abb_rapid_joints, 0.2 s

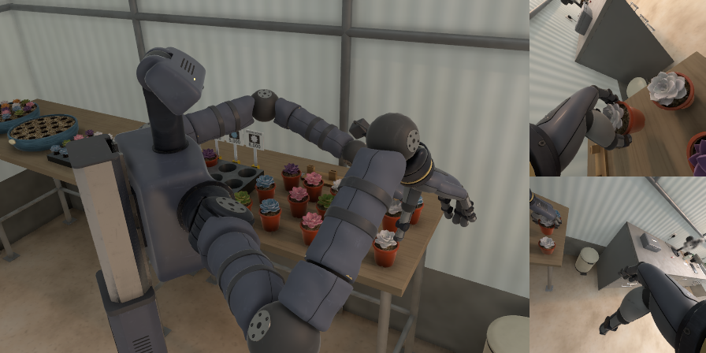R joints 62 101 -19 113 101 -92 20, 364 -451 389, 0 0 -100, 100 0 0, 96, tips 15 -12 123, 21 106 124, 4 106 125, -13 107 122, -28 104 102. L joints 96 8 -109 77 66 -46 31, 634 -71 104, 21 18 -96, -67 74 -1, 62, tips 16 -9 124, 23 -85 126, 6 -86 125, -10 -40 60, -21 -40 54. Torso joints 649. Base. Camera -157 -937 875, 36 79 -49, 89 -44 -6
T_ROB_R: MoveAbsJ [61.9,100.6,-18.6,113.3,101.5,-92.3,19.6], vmax, fine, tool0;
T_ROB_R: g_MoveTo 96.0;
T_ROB_R: Set_thumb [14.9,-12.1,123.1];
T_ROB_R: Set_index [21.1,105.7,124.2];
T_ROB_R: Set_middle [4.0,106.3,125.3];
T_ROB_R: Set_ring [-12.5,106.7,121.6];
T_ROB_R: Set_little [-28.2,104.4,102.2];
T_ROB_L: MoveAbsJ [95.8,7.6,-108.5,76.9,65.9,-46.1,31.4], vmax, fine, tool0;
T_ROB_L: g_MoveTo 61.7;
T_ROB_L: Set_thumb [15.7,-8.7,124.4];
T_ROB_L: Set_index [23.5,-84.8,125.6];
T_ROB_L: Set_middle [6.2,-86.1,125.2];
T_ROB_L: Set_ring [-9.9,-39.9,60.4];
T_ROB_L: Set_little [-21.4,-40.2,54.4];
Set_torso [649.3];
Set_base [0.0,0.0,0.0];

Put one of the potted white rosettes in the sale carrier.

T_ROB_R: MoveAbsJ [61.7,100.4,-18.1,113.3,101.4,-92.6,19.7], vmax, fine, tool0;
T_ROB_R: Set_thumb [14.9,-12.0,123.1];
T_ROB_L: MoveAbsJ [101.3,10.6,-107.1,81.0,71.1,-48.9,29.1], vmax, fine, tool0;
T_ROB_L: g_MoveTo 47.1;
T_ROB_L: Set_thumb [14.7,-21.7,123.4];
T_ROB_L: Set_index [22.8,-79.3,125.5];
T_ROB_L: Set_middle [6.2,-78.6,124.2];
T_ROB_L: Set_ring [-9.9,-40.5,58.6];
T_ROB_L: Set_little [-21.4,-40.8,52.7];
Set_base [-0.1,0.0,0.0];
